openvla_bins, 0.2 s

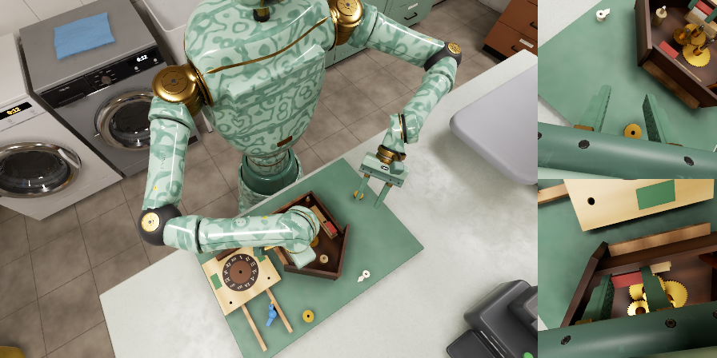R 64 198 738, 4 47 88, -52 -75 42, 34. L 274 57 757, -26 87 42, -88 -40 27, 42. Base. Camera 808, -7 -47 -88

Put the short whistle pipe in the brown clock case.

126 129 130 129 133 125 0 128 128 128 128 128 128 97 128 128 128
